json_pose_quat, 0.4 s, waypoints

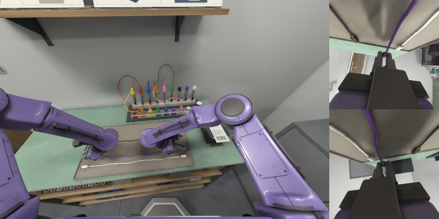R 399 -92 47, 8 -76 -65, 100 10 1, 13. L 355 400 54, -7 75 -65, -100 -10 0, 14. Base. Head 0 46. Camera 132 0 619, 70 0 -72, 0 -100 0
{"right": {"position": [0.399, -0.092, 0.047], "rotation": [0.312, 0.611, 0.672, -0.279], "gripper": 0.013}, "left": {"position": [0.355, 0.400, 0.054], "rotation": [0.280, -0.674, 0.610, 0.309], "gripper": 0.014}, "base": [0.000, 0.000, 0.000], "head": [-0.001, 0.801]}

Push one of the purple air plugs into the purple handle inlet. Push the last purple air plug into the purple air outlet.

{"right": {"position": [0.408, -0.066, 0.155], "rotation": [0.246, 0.730, 0.617, -0.161], "gripper": 0.000}, "left": {"position": [0.424, 0.340, 0.156], "rotation": [0.222, -0.781, 0.555, 0.180], "gripper": 0.000}}
